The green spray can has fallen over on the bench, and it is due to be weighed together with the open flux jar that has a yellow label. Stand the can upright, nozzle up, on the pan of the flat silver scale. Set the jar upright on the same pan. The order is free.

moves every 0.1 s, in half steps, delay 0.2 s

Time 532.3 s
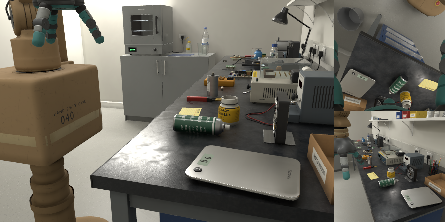C517 R440504417500600500530500595133t500420620i570540620m430540620e389400494

hold
R500504500
R500518500e500518500
R500536500e500536500
R500550500e501548499
R500552500e501546496
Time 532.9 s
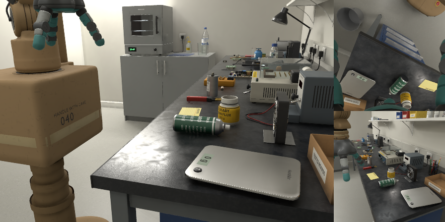C517 R440508417500600500530500595133t500420620i570540620m430540620e389403493

R500548500e501544499
R500538500e497542503
R499522501e494536508
hold
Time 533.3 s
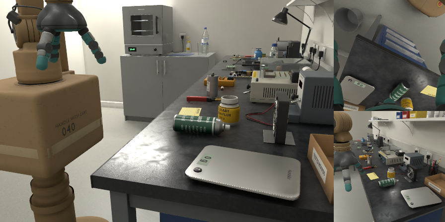C517 R440518417500600500530500595133t500420620i570540620m430540620e390412493

hold
hold
hold
hold
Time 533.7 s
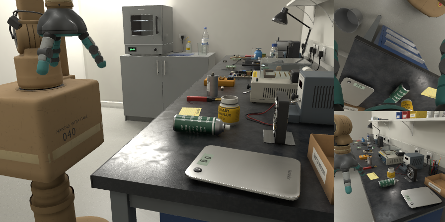C517 R440519417500600500530500595133t500420620i570540620m430540620e389415494

R525502512500504500500t500503500i497498500m503498500
R552502525501510499500t500507500i494497500m506497500
R578504538503514497500t500510500i492495500m508495500
R591504546501516496500t500511499i491495499m509495499
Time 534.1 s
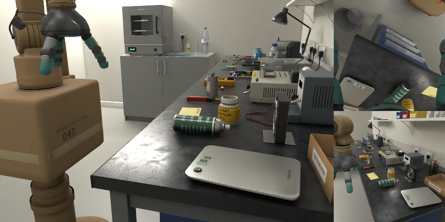C517 R445519419500600501533499594132t500423620i566538620m434538620e390415493

R598506550501518496500t500511499i491495499m509495499
R599506551501520496500t500511499i491495499m509495499
R599508551501520496500t500510500i491495500m509495500
R601510550501518496500t500506500i495497500m504497500
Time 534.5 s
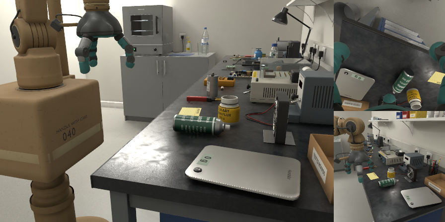C517 R465520429502600501545498589106t500437619i555532619m445532620e396416491

R601512550503518494500t500505500i495497500m505497500
R601512550503520494500
R599512551503520494500t500509499i489494499m511493499
R599514551501520496500t500501500i499499500m501499500
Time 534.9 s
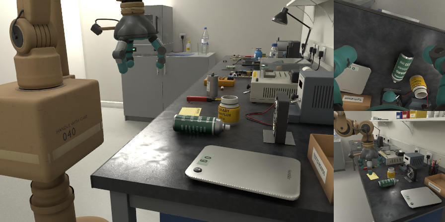C517 R485523439505600502556496583092t500444619i549528619m451528619e405418488

R599518551501520496500
R599520549501520496500t500497501
R599520549503520494500
R597522549500520494500
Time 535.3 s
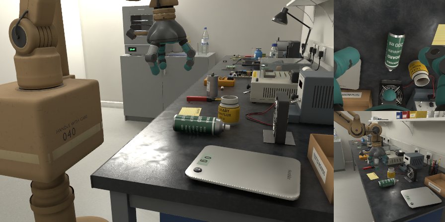C517 R506526450507600502567494574088t500446619i547527619m453527619e418422487

R595526550500522494500
R597530549500522494500
R597534549502522493500
R592536547500524494500
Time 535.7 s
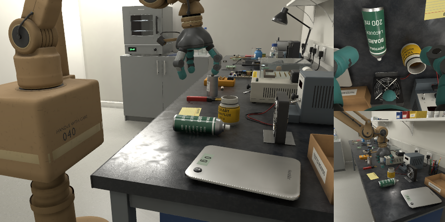C517 R526532460510599500578492562089t500445620i547527619m452528619e431429487

R584542541500524494500
R571546534500524494500
R549544522500520494500
R529536513501516496500
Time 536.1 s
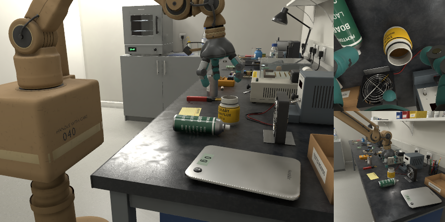C517 R544541468514599498587489548089t500445620i548527619m452528619e444439489

R513520504500510497500
R503508500
hold
hold
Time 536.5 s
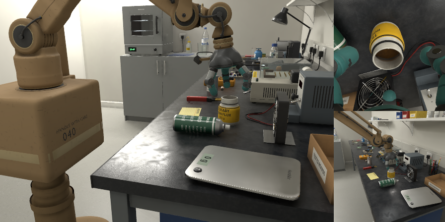C517 R548546470515599497590487541089t500445620i548527619m452528619e448442489

hold
R500498500
hold
R500496500
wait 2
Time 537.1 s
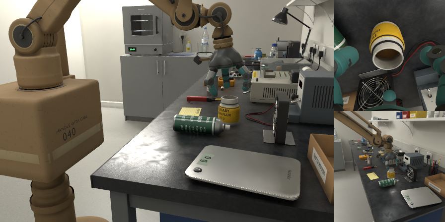C517 R548546470515599497590487541089t500445620i548527619m452528619e448442489

hold
R501528499
R501556499
R503576497
R501578499
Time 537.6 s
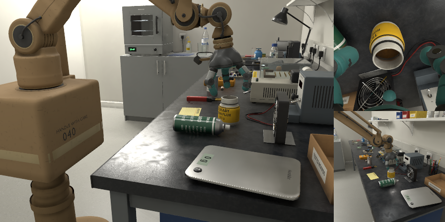C517 R548549470515599497590487541089t500445620i548527619m452528619e451445489

R500568497
R499550499
R500526500
hold
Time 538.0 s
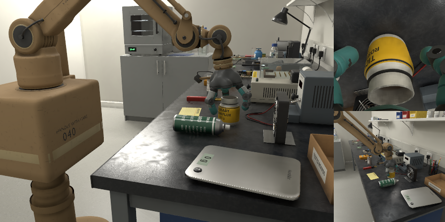C517 R549564469515599497590487541089t500445620i548527619m452528619e457452488

hold
hold
Rt500503500i497498500m503498500
Rt500505500i496497500m504497500
hold
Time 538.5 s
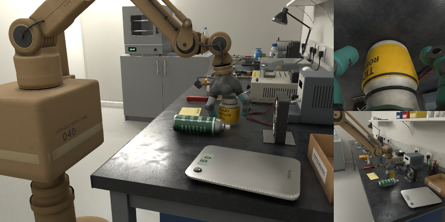C517 R549566469515599497590487541088t500446620i547527619m453527619e457453488

Rt500505500i496497500m504497500
Rt500505500i496498500m504498500
Rt500505500i496498500m504498500
Rt500505500i496498500m504498500
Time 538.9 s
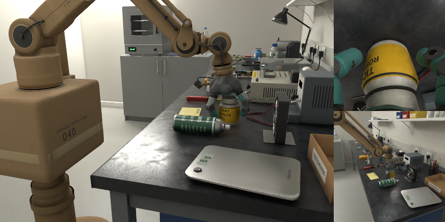C517 R549566469515599497590487541077t500452620i543525619m457525619e457453488

Rt500505500i496498500m504498500
Rt500506500i496498500m504498500
Rt500506500i496498500m504498500
Rt500506500i496498500m504498500
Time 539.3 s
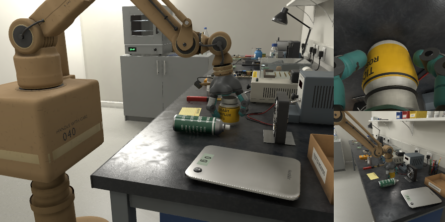C517 R549566469515599497590487541067t500458620i539522620m461522620e457453488

Rt500500499i496498500m499500500
Rt500502499i499499500m502499500
Rt500508497i492495497m510494497
Rt500515495i484491493m518490493
Rt500518492i479488489m522487489
hold
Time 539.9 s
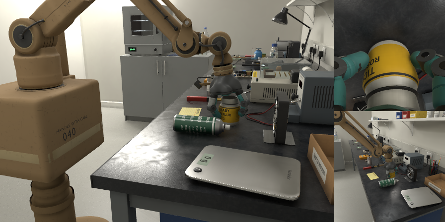C517 R549566469515599497590487541061t500461619i536521619m463521620e457453488

hold
R499468496500504500500
R499436487500510500500
R499416465500516500500
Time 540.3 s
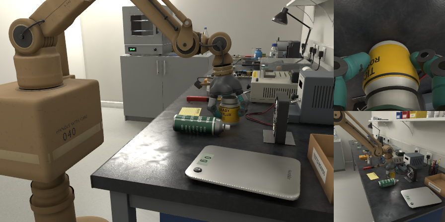C517 R549566469515599497590487541060t500462619i535520619m464521619e456452488

R503414439500520500500
R505428412500522500500
R505448398500520500500
R505470390499520499500
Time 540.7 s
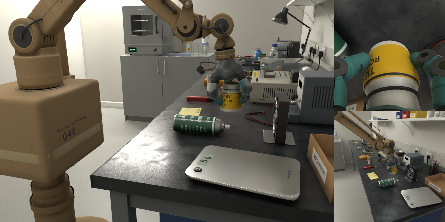C517 R549549460514599495595488530060t500462619i535520619m464521619e451446484

R506484386499520499500
R506496386499520499500
R506504386500518500500
R506512386500518500500
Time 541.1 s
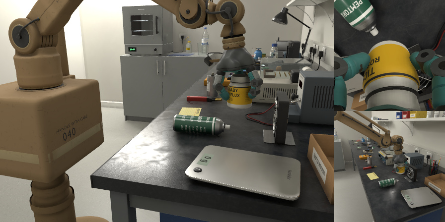C517 R550544437514599493598488516060t500462619i535520619m464521619e451450475

R506516386499520499500
R505522387499520499500
R505526390499520499500
R505530395499520499500
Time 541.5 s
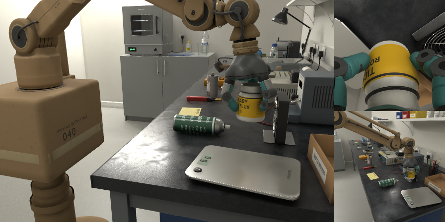C517 R552547413513599491599488502060t500462619i535520619m464521619e454462464

R506532405499518499500
R504530429500516500500
R502526453500514500500
R499516479
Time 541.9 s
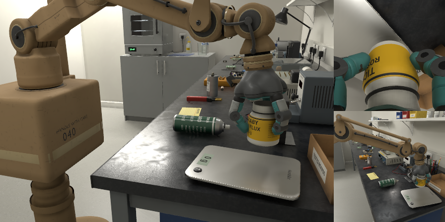C517 R552553392511599490599487489060t500462619i535520619m464521619e457479455

R500504494499504499500
hold
hold
hold
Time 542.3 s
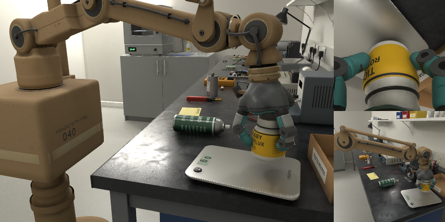C517 R553557388511599489598487483060t500462619i535520619m464521619e458483453

hold
R500512500501500501500
R500526500504500504500
R501526499
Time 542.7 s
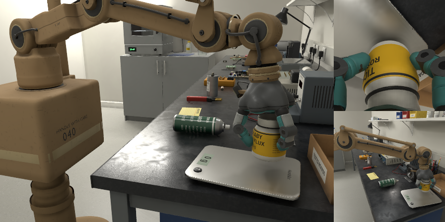C517 R553557388511599489598488483060t500462619i535520619m464521619e458484453

R500516500
R499506501
R499502501
hold
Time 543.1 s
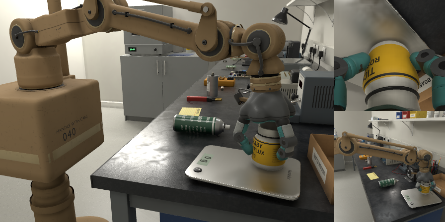C517 R553562388509599491598489483060t500462619i535520619m464521619e459490452

R500500500
hold
hold
R500502500t500508497i489494496m511493496
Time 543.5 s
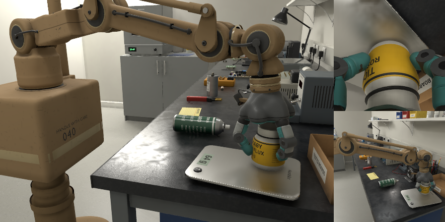C517 R553562388509599491598489483060t500462619i535520619m464521619e459490453

Rt500501500i499500500m501500500
Rt500499500i501500500m500500501
Rm499500500
Rt500499500
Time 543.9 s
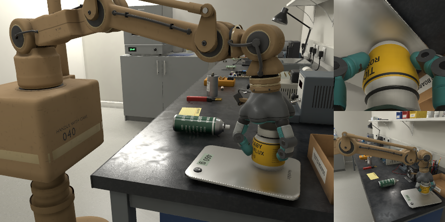C517 R553562388509599491598489483063t500460620i536521619m462522619e459490453

Ri501500500
R500498500t500495500i504502500m496502500
R500488500t500489500i508505500m492505500
R499462501t500486500i510506500m490506500
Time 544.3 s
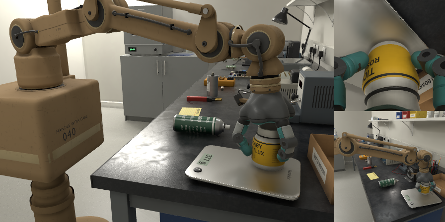C517 R553562388509599491598489483066t500458620i538522619m461522619e459490452

R497436503t500488500i511506500m490506500
R496424504500512500500t500489500i510506500m490506500
R493426507501526501500t500491500i508505500m492505500
R491434514501534501500m495503500
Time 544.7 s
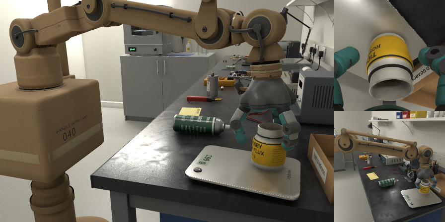C517 R553551389509599491598490481093t500443620i549528620m450529620e458484453

R488444522500538503500t500497500m498501500
R482456534500540503500
R478468543501540501500
R474478550501540501500
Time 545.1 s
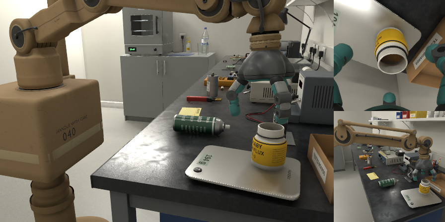C517 R550540393504599489589491456103t500438620i553531620m446531620e456474456

R471486553500540503500
R469494557500540503500
R468500559503540503500
R468506559504540501500
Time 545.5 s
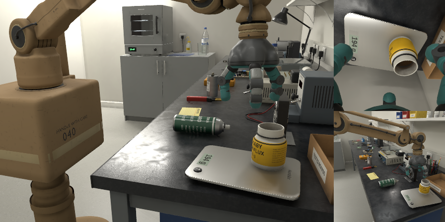C517 R545537404500599489573492432104t500438620i554531620m446531620e453460463

R469512557503540503500
R468514559503540503500
R468516559503540503500
R466518557504540501500
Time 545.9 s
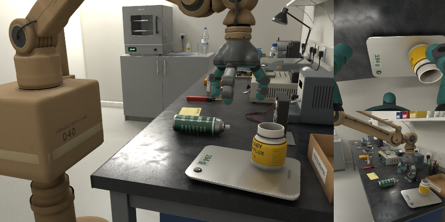C517 R538539416496600491550494414104t500438620i554531620m446531620e449452468

R469522557504540501500
R471524556503540500500
R471524553501540501500
R471524553504540501500
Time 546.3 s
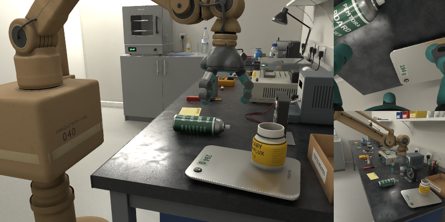C517 R532543428493600495523496403104t500438620i554531620m446531620e447447472

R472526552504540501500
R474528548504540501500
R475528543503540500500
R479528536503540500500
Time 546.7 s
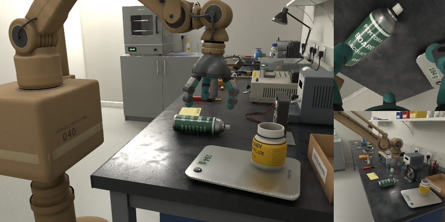C517 R526549439492600499495498400104t500438620i554531620m446531620e446444476

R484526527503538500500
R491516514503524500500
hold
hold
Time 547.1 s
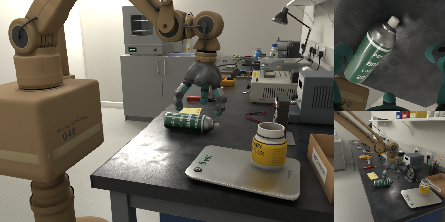C517 R523554444492600502470500405104t500438620i554531620m446531620e446444477

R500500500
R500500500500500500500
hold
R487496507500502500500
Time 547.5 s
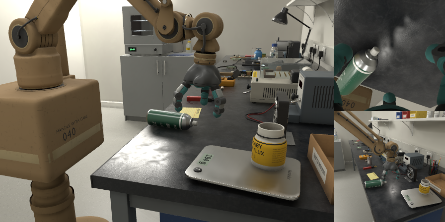C517 R523554444492600503470500405104t500438620i554531620m446531620e446444476

R467492518500506500500
R450490529500508500500
R441488534500510500500
R438488537500512500500
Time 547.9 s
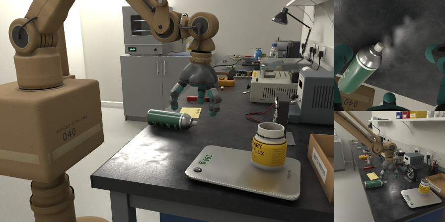C517 R517553448492600503467500406104t500438620i554531620m446531620e443440478

R438490537500514500500
R446506533500514500500
R460530525501510501500
R476552515501506501500
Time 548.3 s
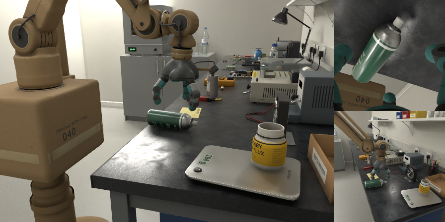C517 R505552455493600503458500409104t500438620i554531620m446531620e436433482

R486564508
R493564504
R496554501
R499536501
